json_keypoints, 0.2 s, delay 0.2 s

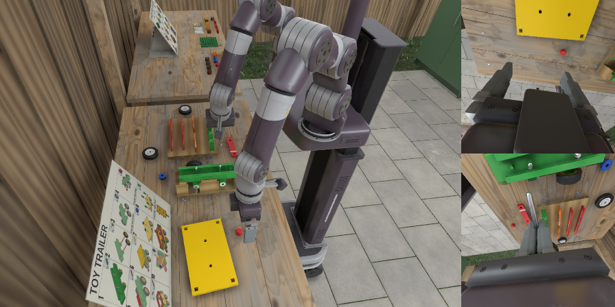R 353 22 991, 0 -35 -94, 100 0 0, 7. L 324 408 983, 0 1 -100, 0 -100 -1, 94. Base. Camera 452 866 1693, -12 -71 -69, -99 14 3
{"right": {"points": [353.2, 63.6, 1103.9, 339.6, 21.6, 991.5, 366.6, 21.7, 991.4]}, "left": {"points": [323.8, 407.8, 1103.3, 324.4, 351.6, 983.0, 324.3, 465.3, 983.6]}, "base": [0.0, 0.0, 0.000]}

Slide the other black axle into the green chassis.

{"right": {"points": [351.8, 69.3, 1104.0, 341.9, 26.4, 991.9, 361.9, 26.5, 991.9]}, "left": {"points": [322.8, 413.3, 1101.3, 323.5, 356.7, 981.2, 323.2, 470.4, 981.4]}, "base": [0.0, 0.1, 0.000]}
